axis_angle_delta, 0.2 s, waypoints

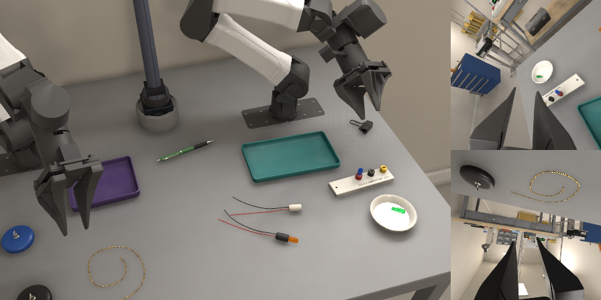R 358 -195 114, 86 17 -49, -35 88 -31, 34. L 271 383 166, 88 15 -45, -30 -56 -77, 33. Camera 873 -77 776, -67 19 -72, 27 96 0

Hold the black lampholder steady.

right position: 1.0 11.1 -1.0; rotation: -0.26 0.71 0.66 14.0
left position: 3.3 -3.0 0.0; rotation: 0.38 0.45 -0.81 25.5
